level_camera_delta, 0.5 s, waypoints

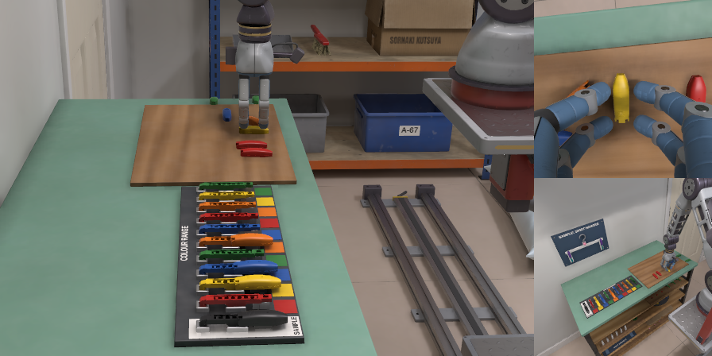R -15 473 1441, 0 100 0, 1 0 -100, 21, tips 18 -18 147, 18 18 146, -18 18 147, -18 -18 146. Base. Camera 511, 1 38 92, 100 -2 0

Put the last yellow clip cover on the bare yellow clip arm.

R500516500500500500501i500501500m500500500r500501500 B500500500
